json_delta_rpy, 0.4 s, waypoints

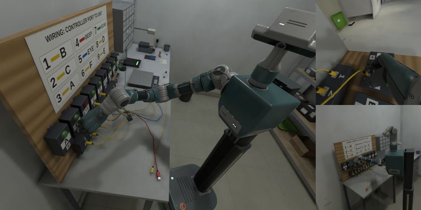R 716 -147 1001, 61 -36 -71, 51 86 0, 3, tips 16 33 124, 17 57 125, 7 45 62, -10 43 56, -22 42 51. Base. Camera 611 337 1562, -32 -69 -65, -94 30 15

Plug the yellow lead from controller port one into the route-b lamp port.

{"arm": {"position": {"x": 3.1, "y": -4.0, "z": 1.4}, "rotation": {"roll": 0.0, "pitch": -0.1, "yaw": -0.1}, "grip": 0.00, "thumb": {"thumb_x": 4.1, "thumb_y": 25.7, "thumb_z": -10.0}, "index": {"index_x": 3.2, "index_y": -20.1, "index_z": -9.1}, "middle": {"middle_x": 0.0, "middle_y": 0.1, "middle_z": 0.0}, "ring": {"ring_x": -0.1, "ring_y": -0.2, "ring_z": 0.1}, "little": {"little_x": 0.6, "little_y": -0.4, "little_z": 0.1}}, "base": {"forward": 0.1, "left": 0.0, "turn_left": 0.0}}
